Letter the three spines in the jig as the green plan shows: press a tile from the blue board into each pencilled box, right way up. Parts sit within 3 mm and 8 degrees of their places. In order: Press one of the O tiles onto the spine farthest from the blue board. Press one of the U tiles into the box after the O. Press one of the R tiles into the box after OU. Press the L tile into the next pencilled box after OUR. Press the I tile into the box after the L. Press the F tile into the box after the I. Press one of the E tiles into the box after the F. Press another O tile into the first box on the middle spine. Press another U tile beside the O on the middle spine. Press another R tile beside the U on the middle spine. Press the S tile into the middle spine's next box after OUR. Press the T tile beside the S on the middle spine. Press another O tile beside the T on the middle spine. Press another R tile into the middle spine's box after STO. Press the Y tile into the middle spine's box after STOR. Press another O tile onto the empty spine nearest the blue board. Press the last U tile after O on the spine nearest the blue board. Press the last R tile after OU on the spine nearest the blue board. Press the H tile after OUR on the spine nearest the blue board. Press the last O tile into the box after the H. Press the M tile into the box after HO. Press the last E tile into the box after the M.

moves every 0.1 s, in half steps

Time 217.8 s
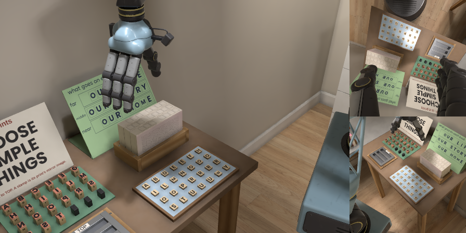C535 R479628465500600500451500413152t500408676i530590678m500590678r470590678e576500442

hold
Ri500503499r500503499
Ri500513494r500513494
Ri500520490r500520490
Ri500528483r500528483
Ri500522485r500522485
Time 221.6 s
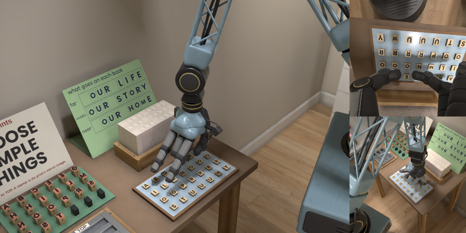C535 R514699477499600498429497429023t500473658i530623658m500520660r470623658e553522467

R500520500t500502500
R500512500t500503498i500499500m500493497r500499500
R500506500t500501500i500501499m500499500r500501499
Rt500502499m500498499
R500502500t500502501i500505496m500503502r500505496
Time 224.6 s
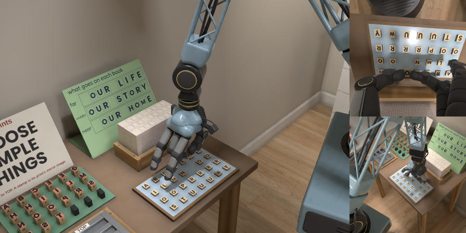C535 R510695478497600498428496431009t500482658i530607670m500514660r470607670e554521467

R456410517495500503500
R451410521
R446416526495500503500
R437428530495500503500
R426450540495502503500
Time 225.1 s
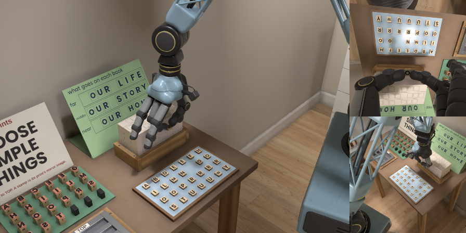C535 R495673485494600495428492431009t500482658i530606671m500515661r470606671e567513466

R415470548495500503500
R410486553495500503500
R413492556497500505500
R423496549497502505500
R434498542
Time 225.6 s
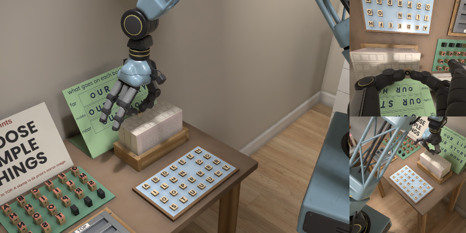C535 R473670498491599491428487432009t500482658i530606671m500515661r470606671e560523475

R451504531499500504500
R467508520499500504500
R483508511
R493510505
hold
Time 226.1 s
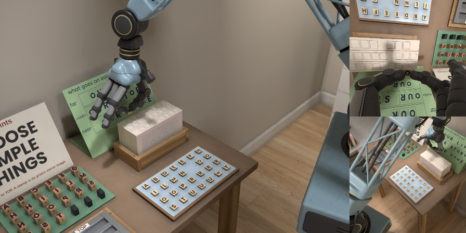C535 R466672502490599490428486432009t500482658i530606671m500515661r470606671e556529480

R500504500
hold
hold
hold
R502516500
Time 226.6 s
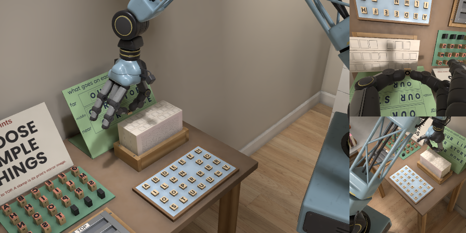C535 R466672502490599490428486432009t500482658i530606671m500515661r470606671e556529480

R502534500
R500536500
R500526500
R502516500
R502510500
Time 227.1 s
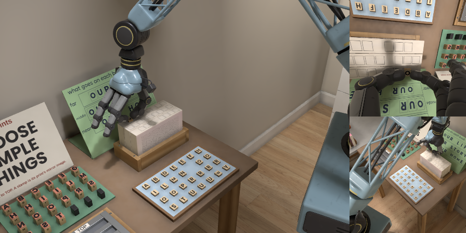C535 R466679502490599490428486432010t500482658i530606671m500515661r470606671e553532482

hold
Rt500502499m500497499
Rt500501500m500499500
Rt500499500m500501500
hold
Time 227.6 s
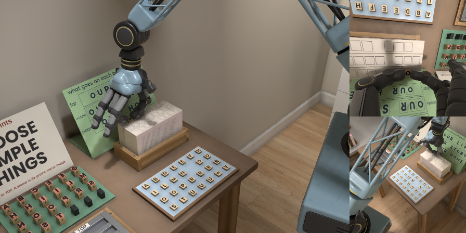C535 R466680502490599490428486432011t500482658i530606671m500516660r470606671e553532482

Rt500498500m500501500
Rt500498500m500501500
Rt500497500m500503500
Rt500498500
Rm500503501
R500494500t500498501m500501501
R502488502
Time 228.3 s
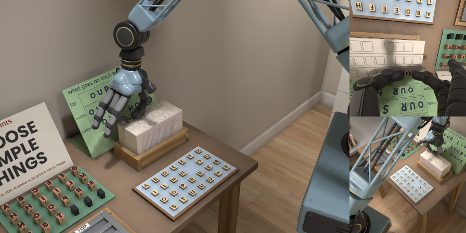C535 R466680502490599490428486432016t500479657i530606671m500519661r470606671e553532482

R509490508t500500501i500506496r500506496
R516498513i500512492m500500499r500512492
R512510511t500501500i500514490m500499499r500514490
R503514505i500512491r500512491
R498512500i500508494r500508494
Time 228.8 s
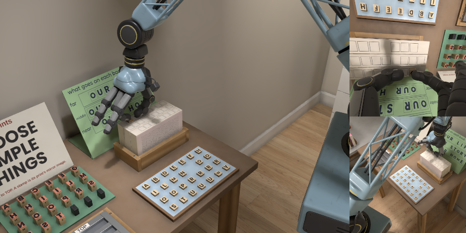C535 R468680504489599490428486432016t500479658i530619661m500518659r470619661e555532483

hold
hold
R500494502m500501503
R502480498t500499500m500502503
R515468487
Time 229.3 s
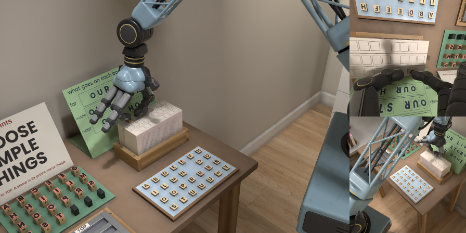C535 R469678504490599490428486432017t500479658i530624658m500519661r470624658e556531482

R530464471i500500499m500500499r500500499
R550478453502500498500i500501499r500501499
R565496440503498496500
R571504433
R573508433501500496500
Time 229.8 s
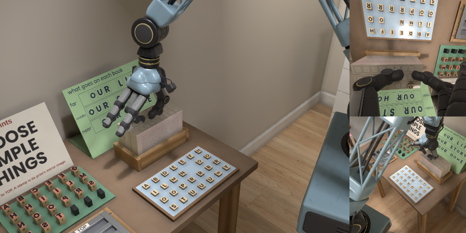C535 R482674491491599492429488431017t500479658i530625657m500519660r470625657e563520473

R573514433503500495500
R570522435
R568532436501500496500
R565542442503500496500
R563548441503498495500
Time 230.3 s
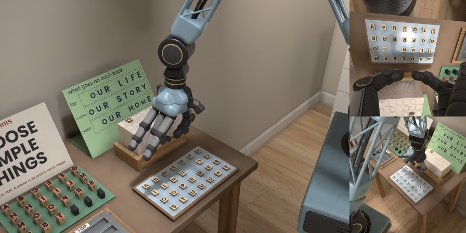C535 R502681474493600495428491431017t500479658i530625657m500519660r470625657e564514464

R561548439
R563550443503500496500
R562550445503500496500
R551548451503500496500
R538546465503500496500
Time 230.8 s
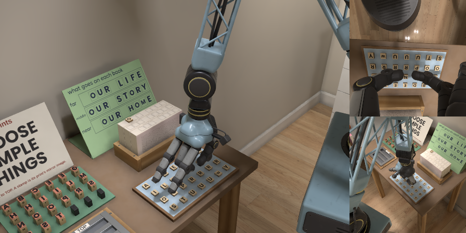C535 R518695459496600497428495430017t500479658i530625657m500519660r470625657e554516456

R522540480
R510532490
R505520497
R500512500
R500506500
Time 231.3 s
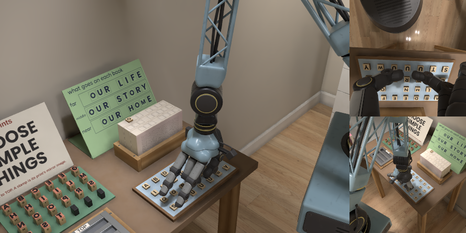C535 R521703456497600497428496430017t500479658i530625657m500519660r470625657e545520454

hold
hold
R500516500
R498530500
R498530500
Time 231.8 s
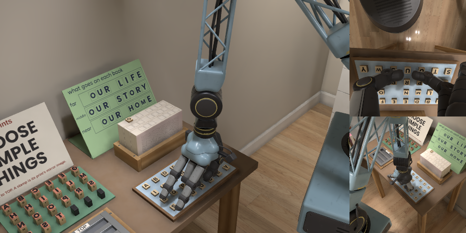C535 R520707456497600497428496430017t500479658i530625657m500519660r470625657e541523455

R500520500502500498500t500502500m500498500
R500512500t500505500m500495500
R498510498500500500500t500504501
Rm500495500
R500508500t500498501m500499499
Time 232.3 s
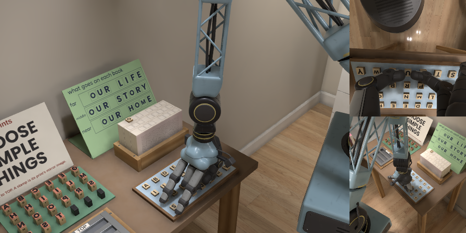C535 R521709456499600498428498430010t500483657i530625657m500516660r470625657e538525453

Rt500499500i500497503m500496498r500497503
Ri500493506r500493506
Rt500500501i500493506r500493506
Ri500493505r500493506
Ri500494505r500492506
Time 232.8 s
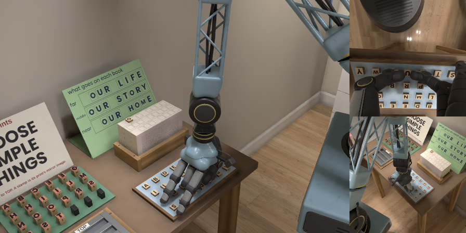C535 R520709456498600498429498430010t500482656i530617663m500515660r470621660e538525453

Ri500493505r500493505
R500506500
R500500500t500501501i500498501r500492506
R500490502i500497502
R494472507t500502500i500496502m500497499r500492506
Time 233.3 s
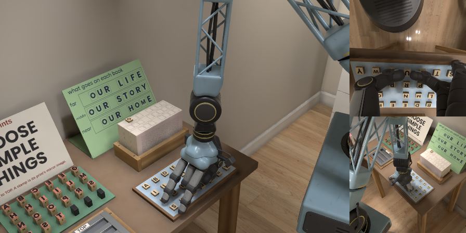C535 R520708456498600498429497430010t500481657i530611668m500514659r470616664e539525454

R485454515500500500500r500493505
R467442532498500502500i500497502
R454438548t500503499i500498501r500497502
R446438556498500502500
R442438555497500504500
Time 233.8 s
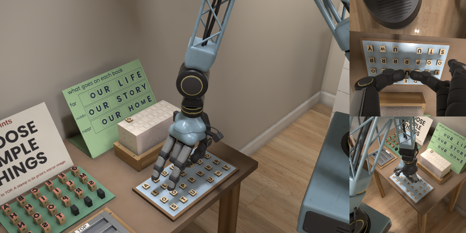C535 R511693466497600497429496430010t500482658i530605671m500515660r470608669e555516460

R442440555495500503500
R443440560495500503500
R441444561497500504500
R437450561497500504500
R434464564497500504500
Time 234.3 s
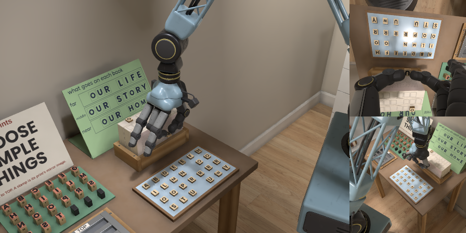C535 R495677481494600494429492430010t500482658i530605671m500515660r470608670e565515468

R431476570497500504500e487526532
R428484571497500504500
R429488569
R439494561499502504500
R449498551
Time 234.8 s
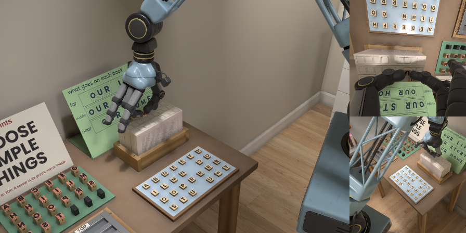C535 R476672500492599492429488431010t500482658i530605671m500515660r470608670e561524477

R462502537499500504500
R475508523
R487510514500500502500
R495510505
hold
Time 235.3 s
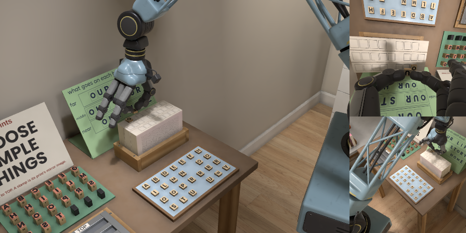C535 R470674506491599491429487431010t500482658i530605671m500515660r470608670e558529482

R500504500
hold
hold
hold
R500512498
